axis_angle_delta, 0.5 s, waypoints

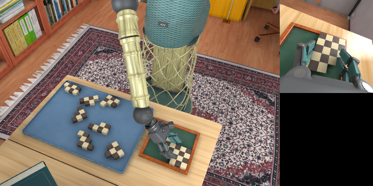R 839 279 46, 2 67 -74, 100 -2 1, 76. Camera 1443 337 1057, -63 -24 -74, -37 93 2

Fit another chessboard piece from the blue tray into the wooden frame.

position: -0.1 0.1 0.6; rotation: 0.39 0.31 0.87 0.1; gripper: 9.1
